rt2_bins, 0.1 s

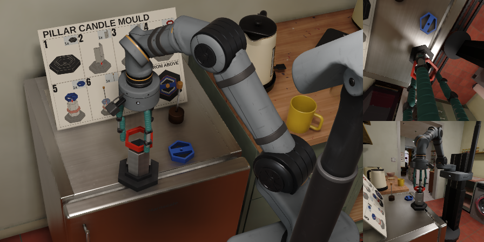R 568 213 151, -1 -1 -100, -38 -92 1, 69. Camera -417 566 1242, 64 -31 -70, -38 -92 6

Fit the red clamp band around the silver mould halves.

0 128 128 128 128 128 128 136
